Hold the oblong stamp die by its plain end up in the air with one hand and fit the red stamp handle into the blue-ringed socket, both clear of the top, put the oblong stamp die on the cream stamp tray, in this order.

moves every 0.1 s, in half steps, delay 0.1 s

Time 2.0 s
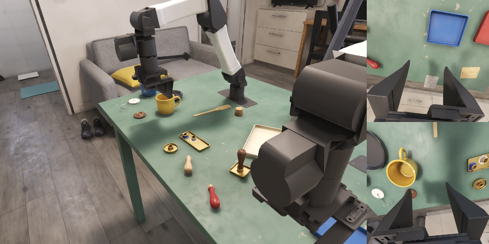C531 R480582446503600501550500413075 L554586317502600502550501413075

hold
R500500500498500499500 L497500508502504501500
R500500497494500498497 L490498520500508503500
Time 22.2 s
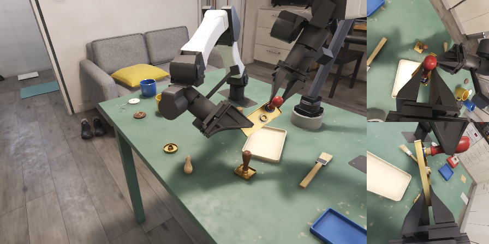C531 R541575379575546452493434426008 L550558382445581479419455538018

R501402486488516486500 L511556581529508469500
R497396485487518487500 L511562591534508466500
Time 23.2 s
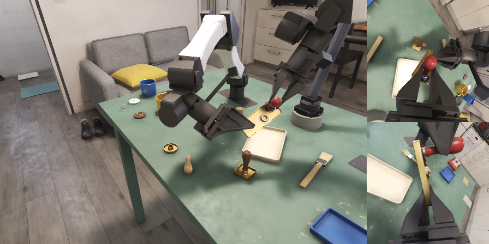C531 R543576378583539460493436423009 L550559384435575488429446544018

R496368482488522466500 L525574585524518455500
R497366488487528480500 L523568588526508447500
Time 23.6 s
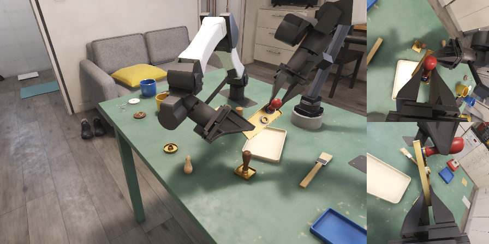C531 R540574377574546451493433426009 L550559383445581480420455539018

R499380492485524491500 L518564602538502451500
R505388486482510474500 L518564602538514466500
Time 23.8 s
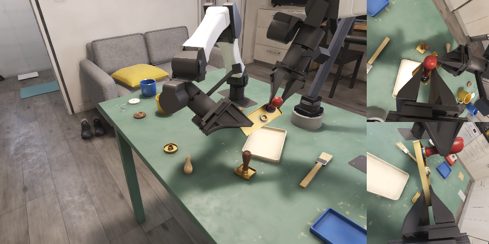C531 R539572379567552447493433426009 L550559383453585476414462533018

R513396480483498457500 L518564597540526480500
R515396477483492447500 L520566596540534488500
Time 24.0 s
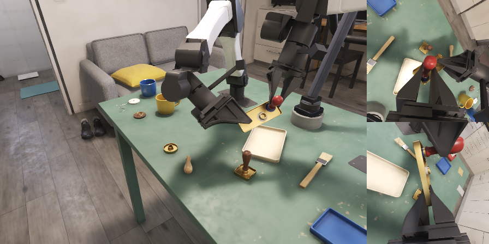C531 R540573379569551449493434425009 L551560384452585477415460534018

R511390476481492445500 L519564590537538488500
R508386476481498450500 L519564590535534484500
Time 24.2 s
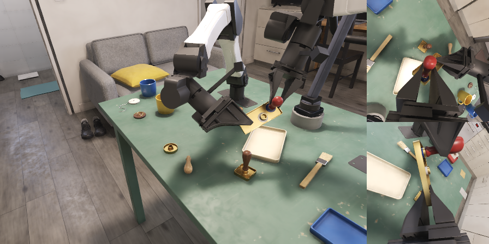C531 R541574379574548453493435424009 L550560384446582481419455537018

hold
R506382479483506457500
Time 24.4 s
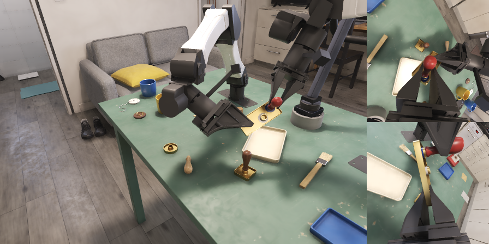C531 R541574379575547453493435424009 L550559384444581482420453538018

hold
hold
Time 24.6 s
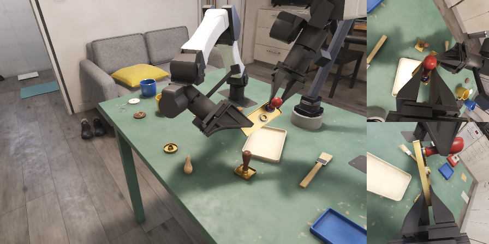C531 R541574379575547453493435424009 L550559384444581482420453538018

R506398482485504463500 L517554573524522478500
R509414485486502469500 L515544557519518482500
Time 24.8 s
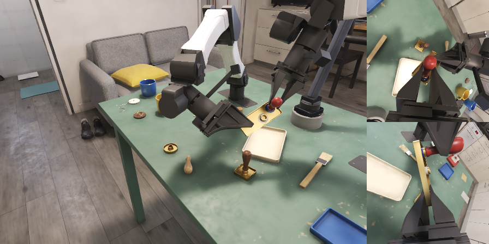C531 R541575379575547454493435424009 L550559384444581482420453538018

R508430486487502475500 L510534540513514487500
R506448489489502481500 L505524526507510490500
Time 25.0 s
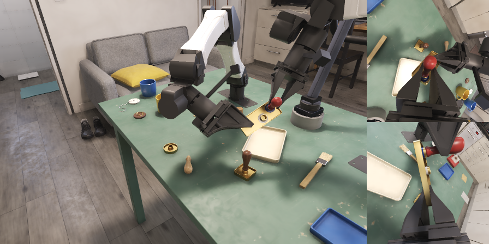C531 R541575379575547454494435424009 L550559383444581481420454538018

R506464492491502488500 L501512511502506497500
R505480496493500492500 L500500497499502502500
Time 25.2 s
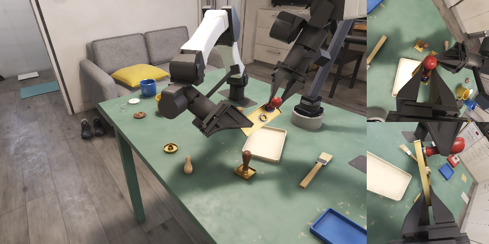C531 R541575378575547454495434425008 L550559382444580480420454539018

R504494501497498498500 L498490486495498506500
R504504505499496502500 L497480478491496508500
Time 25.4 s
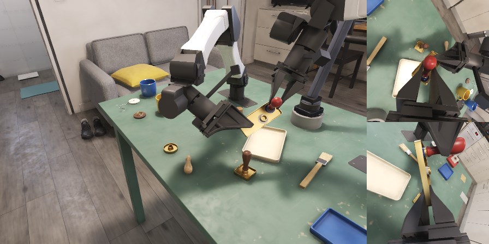C531 R541575378575548454496434425008 L550559382444580479420454539018

R504506505 L497478480491496508500
hold
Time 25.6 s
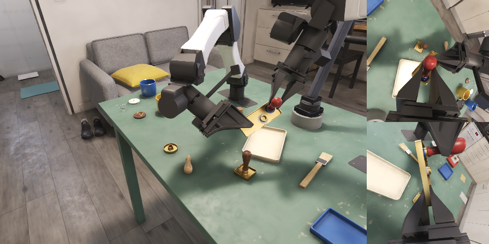C531 R541575378575548454496434425008 L550559382444580479420454539018

R505496504501498496500 L499486492496498505500
R506486502499500492500 L499494502500500503500
R507484500 L500494500500500503500
L498494499
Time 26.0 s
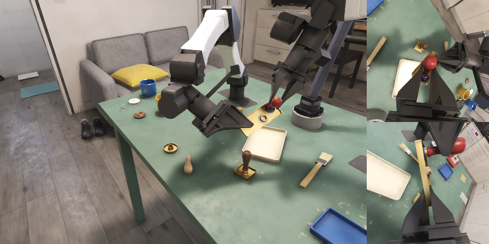C531 R541575378575547454495434425008 L550559382444580479420454539018

hold
hold
L498496499499500502532
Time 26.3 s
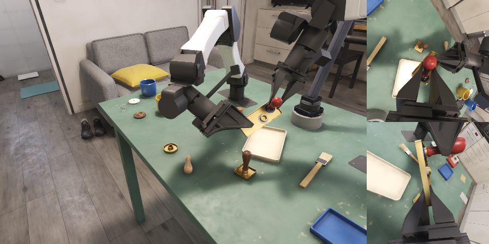C531 R541575378575547454495434425008 L550559382444580479420454539018

hold
hold
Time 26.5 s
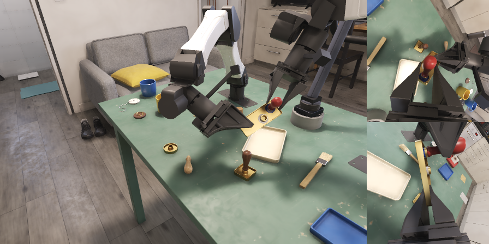C531 R541575378575547454495434425008 L550559382444580479420454539050

hold
R506486502494498495500 L500496503501500498500
